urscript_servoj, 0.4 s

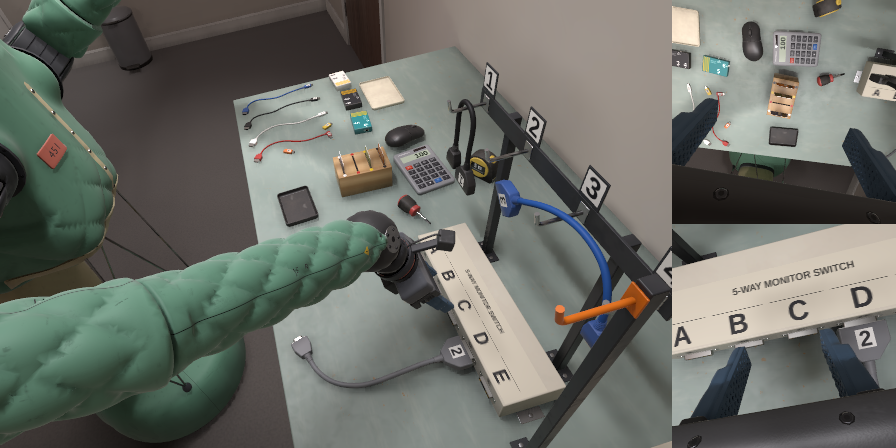R joints -49 125 29 110 72 -36 56, 818 -425 102, 53 4 -85, 8 -100 1, 62. L joints 121 16 -104 66 119 -97 48, 898 8 473, 0 0 -100, 0 -100 0, 110. Torso joints 554. Camera 651 -833 775, 2 67 -74, 98 -17 -12
servoj([-0.8581, 2.1787, 0.5088, 1.9233, 1.2637, -0.6370, 0.9840]) # right
rq_move(112) # right
servoj([2.1093, 0.2767, -1.8234, 1.1478, 2.0729, -1.6949, 0.8391]) # left
rq_move(0) # left
set_torso([0.554])

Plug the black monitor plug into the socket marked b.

servoj([-0.9503, 2.1150, 0.6315, 2.0498, 0.6311, -0.6777, 1.4865]) # right
servoj([2.1091, 0.2765, -1.8233, 1.1457, 2.0728, -1.6957, 0.8377]) # left
set_torso([0.553])
